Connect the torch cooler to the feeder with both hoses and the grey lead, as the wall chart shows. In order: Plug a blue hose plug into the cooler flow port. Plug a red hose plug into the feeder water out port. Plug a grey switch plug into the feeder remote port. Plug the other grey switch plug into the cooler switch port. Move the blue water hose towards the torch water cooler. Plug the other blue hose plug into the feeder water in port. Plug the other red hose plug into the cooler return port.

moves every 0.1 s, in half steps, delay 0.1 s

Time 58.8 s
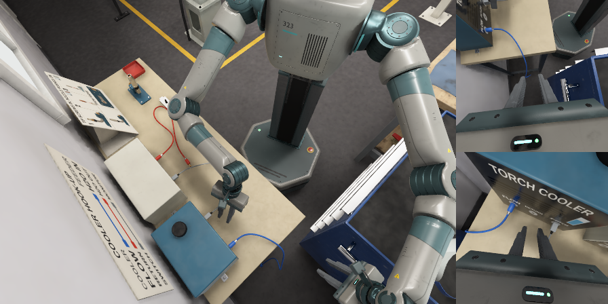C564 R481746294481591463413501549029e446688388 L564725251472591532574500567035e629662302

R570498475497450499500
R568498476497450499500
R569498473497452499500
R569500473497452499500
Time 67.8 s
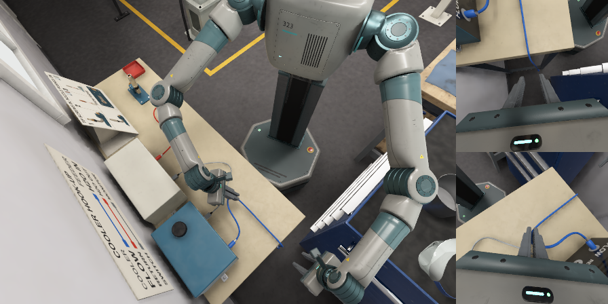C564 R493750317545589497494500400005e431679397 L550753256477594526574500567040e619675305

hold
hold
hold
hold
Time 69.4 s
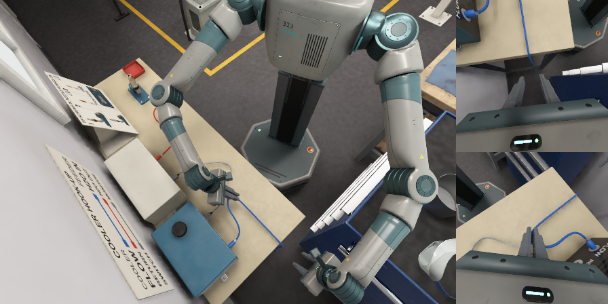C564 R493750317545589497494500400005e431679397 L550753256477594526574500567040e619675305

hold
hold
hold
hold
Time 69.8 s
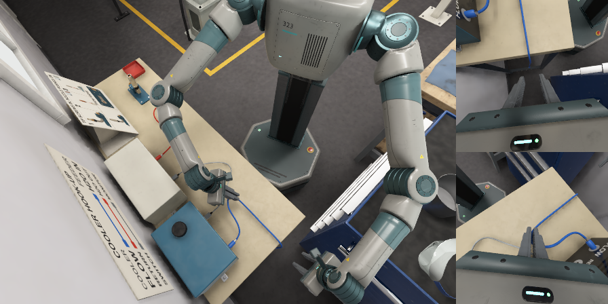C564 R493750317545589497494500400005e431679397 L550753256477594526574500567040e619675305

hold
hold
hold
hold
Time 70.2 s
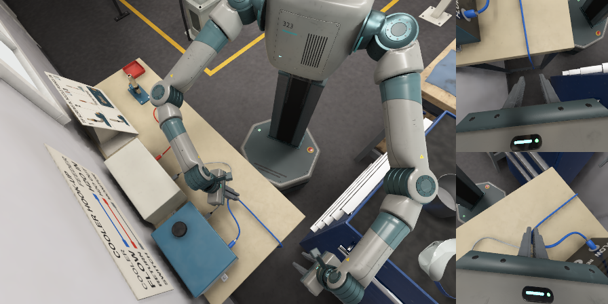C564 R493750317545589497494500400005e431679397 L550753256477594526574500567040e619675305

hold
hold
hold
hold
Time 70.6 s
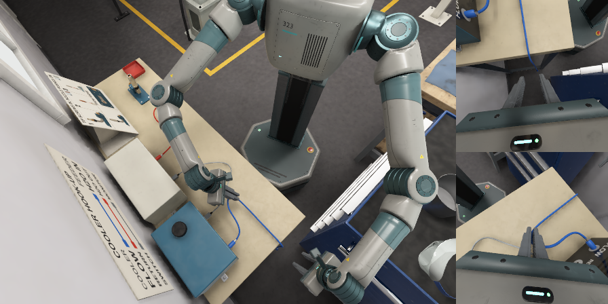C564 R493750317545589497494500400005e431679397 L550753256477594526574500567040e619675305

hold
hold
hold
hold
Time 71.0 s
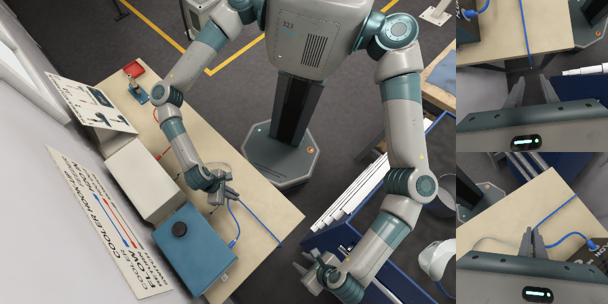C564 R493750317545589497494500400005e431679397 L550753256477594526574500567040e619675305

hold
hold
hold
hold
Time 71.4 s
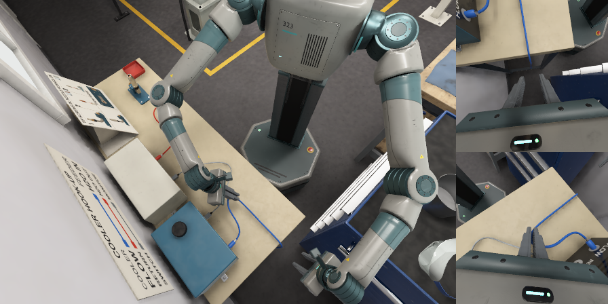C564 R493750317545589497494500400005e431679397 L550753256477594526574500567040e619675305

hold
hold
hold
hold
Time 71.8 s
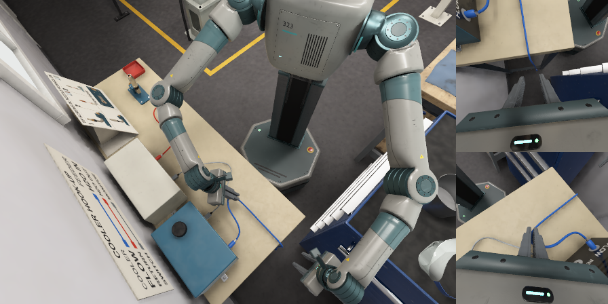C564 R493750317545589497494500400005e431679397 L550753256477594526574500567040e619675305

hold
hold
hold
hold
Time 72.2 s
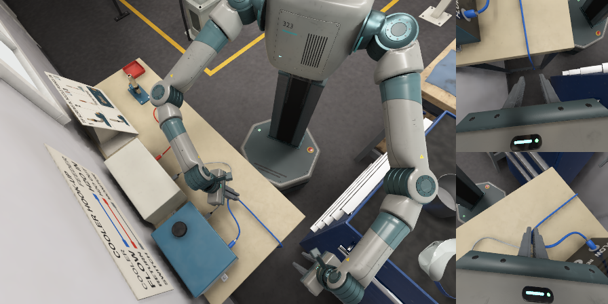C564 R493750317545589497494500400005e431679397 L550753256477594526574500567040e619675305

hold
hold
hold
hold
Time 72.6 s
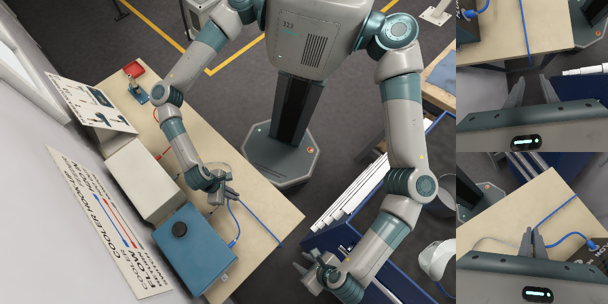C564 R493750317545589497494500400005e431679397 L550753256477594526574500567040e619675305

hold
hold
hold
hold
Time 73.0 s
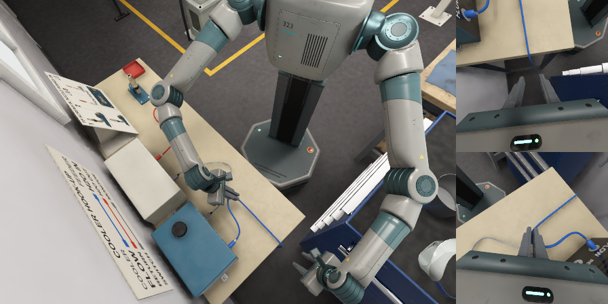C564 R493750317545589497494500400005e431679397 L550753256477594526574500567040e619675305

hold
hold
hold
hold
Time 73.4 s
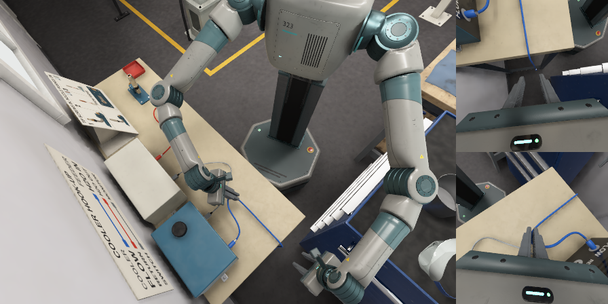C564 R493750317545589497494500400005e431679397 L550753256477594526574500567040e619675305

hold
hold
hold
hold
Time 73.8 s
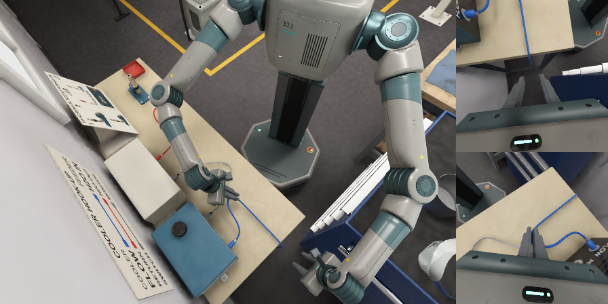C564 R493750317545589497494500400005e431679397 L550753256477594526574500567040e619675305

hold
hold
hold
hold
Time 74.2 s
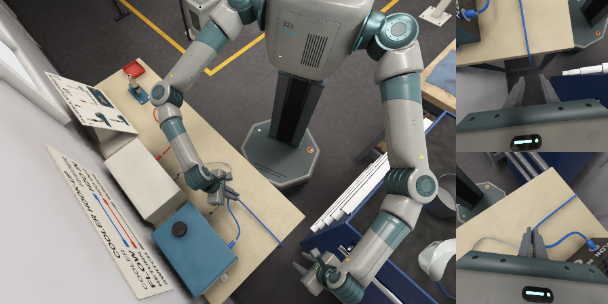C564 R493750317545589497494500400005e431679397 L550753256477594526574500567040e619675305

hold
hold
hold
hold
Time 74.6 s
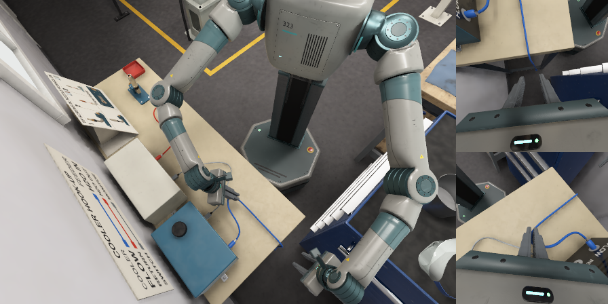C564 R493750317545589497494500400005e431679397 L550753256477594526574500567040e619675305

hold
hold
hold
L488522517500500500496
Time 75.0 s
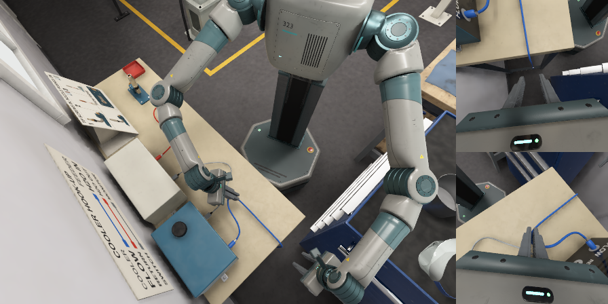C564 R493750317545589497494500400005e431679397 L550753256477594526574500567040e619675305

L479546530
L470572543501500497500
L468580544503500496500
L466586545
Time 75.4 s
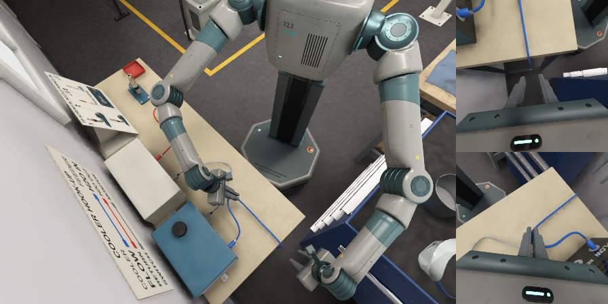C564 R493750317545589497494500400005e431679397 L548760260478594526574499567036e617678306

L470588543503500496500
L473586542
L478582537501500497500
L483568528
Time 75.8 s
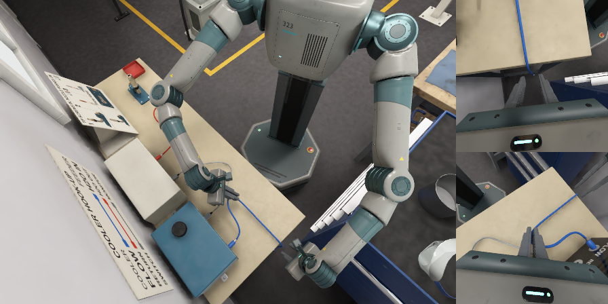C564 R493750317545589497494500400005e431679397 L542775267480594528574496567036e610686310

L488550521
L494528512499500498500
hold
hold
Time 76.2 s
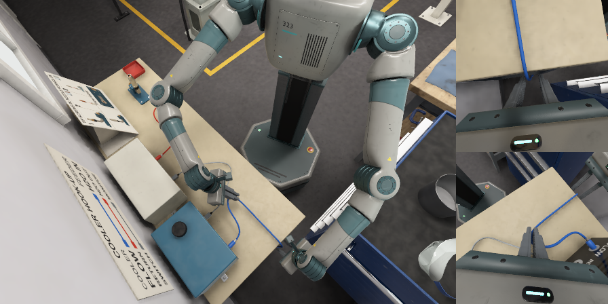C564 R493750317545589497494500400005e431679397 L540785271480594529574495567036e605690313

L500498504500500500464
hold
hold
hold
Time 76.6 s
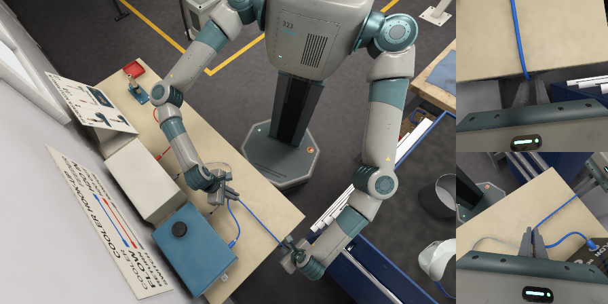C564 R493750317545589497494500400005e431679397 L540786271481594529574495567006e604690313

hold
hold
hold
hold
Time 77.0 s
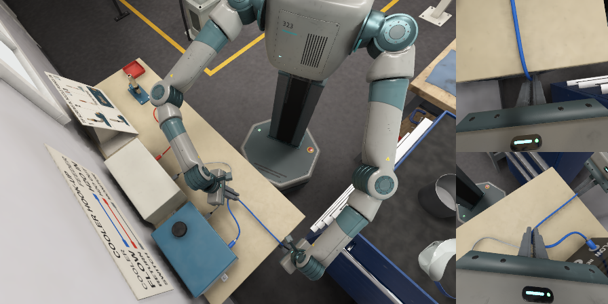C564 R493750317545589497494500400005e431679397 L540786271481594529574495567006e604690313

hold
hold
hold
hold
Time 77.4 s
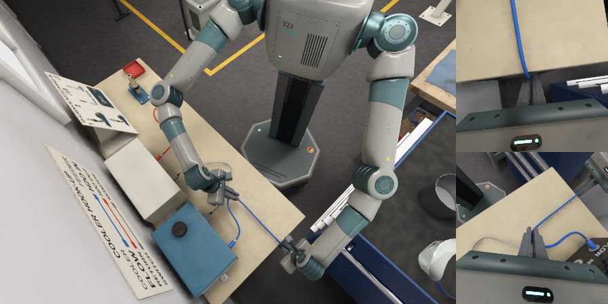C564 R493750317545589497494500400005e431679397 L540786271481594529574495567006e604690313

hold
hold
hold
hold
